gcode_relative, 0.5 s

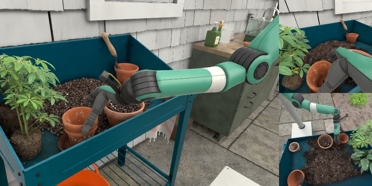R 529 649 896, 37 49 -79, 80 -60 0, 119, tips 21 -23 148, 30 143 146, 6 135 152. Camera -1 1002 1300, 59 -68 -44, -72 -68 9

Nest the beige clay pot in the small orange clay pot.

G91 G1 X-7.2 Y-101.6 Z30.3 A-5.1 B1.7 C9.2 S118.6
M100 (thumb) 0.1 3.8 1.5
M100 (index) -0.1 -6.0 4.0
